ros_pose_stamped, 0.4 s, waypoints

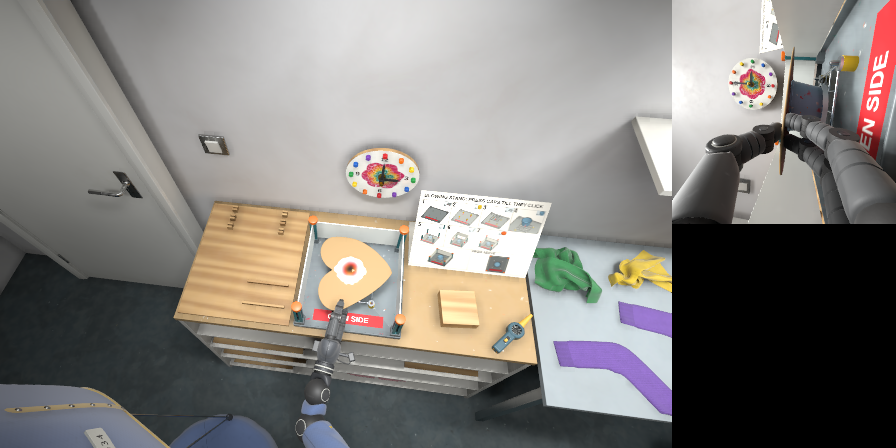R 708 -167 97, 95 29 12, 11 4 -99, 0, tips 0 -11 176, 15 9 178, -15 9 177. Base. Camera 335 -393 1312, 44 28 -85, 53 -85 0
pose: {position: {x: 0.7081, y: -0.1674, z: 0.0974}, orientation: {x: -0.533, y: 0.395, z: -0.445, w: 0.602}}
gripper: {position: 0.0000}
thumb: {thumb_x: 0.0000, thumb_y: -0.0106, thumb_z: 0.1762}
index: {index_x: 0.0152, index_y: 0.0088, index_z: 0.1776}
middle: {middle_x: -0.0152, middle_y: 0.0089, middle_z: 0.1771}
base: {forward: 0.0000, left: 0.0000, turn_left: 0.000}

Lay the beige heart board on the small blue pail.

pose: {position: {x: 0.7078, y: -0.1676, z: 0.0979}, orientation: {x: -0.551, y: 0.405, z: -0.435, w: 0.586}}
gripper: {position: 0.0053}
thumb: {thumb_x: 0.0000, thumb_y: -0.0157, thumb_z: 0.1761}
index: {index_x: 0.0152, index_y: 0.0130, index_z: 0.1781}
middle: {middle_x: -0.0152, middle_y: 0.0140, middle_z: 0.1776}
